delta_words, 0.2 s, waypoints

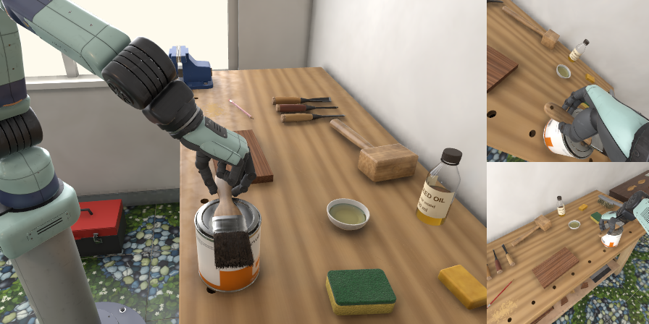R -30 373 517, 0 100 -1, 99 1 10, 21, tips 16 28 124, 24 65 125, 7 64 126, -10 43 56, -22 42 51. Camera 510, 0 53 85, 100 -1 0

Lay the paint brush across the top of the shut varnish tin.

R right 0 close 13t500499500i500501500m500501500r500499501l500500500
